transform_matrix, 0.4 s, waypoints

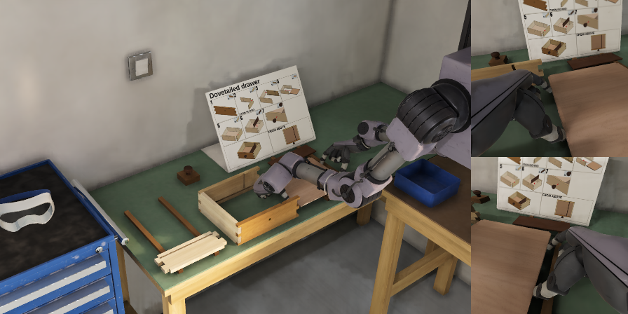R 610 -109 27, 0 50 -87, 100 -7 -4, 54, tips 15 -1 124, 25 94 126, 5 43 74, -11 40 66, -27 38 60. L 607 153 27, 1 -50 -87, -99 -10 4, 54, tips 15 1 124, 25 -94 126, 5 -44 74, -11 -40 67, -27 -38 59. Base. Camera -659 1255 1281, 67 -49 -55, -59 -81 1
right matrix: 0.083 0.997 -0.002 0.610 0.865 -0.071 0.496 -0.109 0.495 -0.043 -0.868 0.027; gripper: 0.054; thumb: 0.015 -0.001 0.124; index: 0.025 0.094 0.126; middle: 0.005 0.043 0.074; ring: -0.011 0.040 0.066; little: -0.027 0.038 0.060
left matrix: 0.108 -0.994 0.014 0.607 -0.861 -0.101 -0.498 0.153 0.497 0.042 -0.867 0.027; gripper: 0.054; thumb: 0.015 0.001 0.124; index: 0.025 -0.094 0.126; middle: 0.005 -0.044 0.074; ring: -0.011 -0.040 0.067; little: -0.027 -0.038 0.059
base: 0.000 0.000 0.000

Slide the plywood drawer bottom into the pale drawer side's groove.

right matrix: 0.083 0.997 0.000 0.610 0.866 -0.072 0.494 -0.097 0.492 -0.041 -0.869 0.023; thumb: 0.016 -0.001 0.124; index: 0.025 0.093 0.126; middle: 0.005 0.043 0.075
left matrix: 0.098 -0.995 0.006 0.607 -0.863 -0.088 -0.497 0.160 0.496 0.044 -0.867 0.024; thumb: 0.017 0.002 0.124; ring: -0.011 -0.041 0.066
